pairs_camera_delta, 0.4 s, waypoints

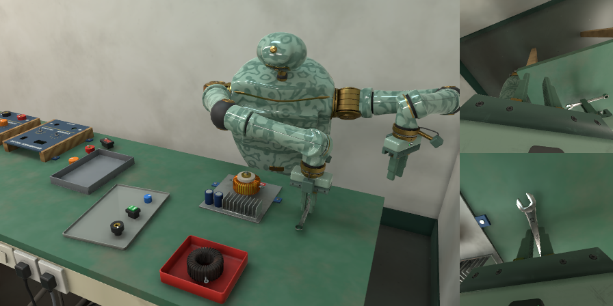R 231 162 1144, -1 89 46, 90 20 -38, 13. L 483 61 1126, -2 89 45, -83 24 -51, 27. Base. Camera 694, 0 -89 -45

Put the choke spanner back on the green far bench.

R: position x=+1 y=+25 z=+12 rotation rx=-0.2 ry=-0.2 rz=-0.2 grip=-13 | L: position x=+0 y=+0 z=+0 | base forward=+0 left=+0 turn_left=+0.1
